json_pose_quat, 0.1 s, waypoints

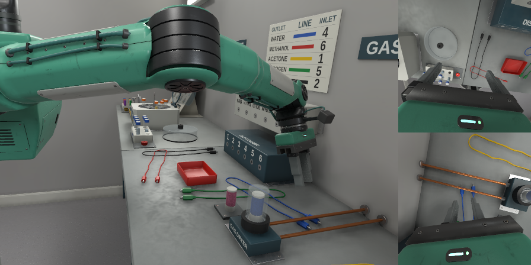R 756 -343 103, 14 -32 -94, -91 -41 0, 32. L 628 276 281, 0 0 -100, 0 -100 0, 110. Base. Camera 316 -828 360, 31 92 -25, 95 -30 6
{"right": {"position": [0.756, -0.343, 0.103], "rotation": [0.097, 0.825, -0.536, 0.148], "gripper": 0.032}, "left": {"position": [0.628, 0.276, 0.281], "rotation": [0.000, -1.000, -0.001, 0.001], "gripper": 0.110}, "base": [0.000, 0.000, 0.000]}

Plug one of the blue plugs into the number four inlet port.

{"right": {"position": [0.770, -0.354, 0.065], "rotation": [0.115, 0.796, -0.573, 0.159]}, "left": {"position": [0.628, 0.277, 0.281]}, "base": [0.000, 0.000, 0.001]}
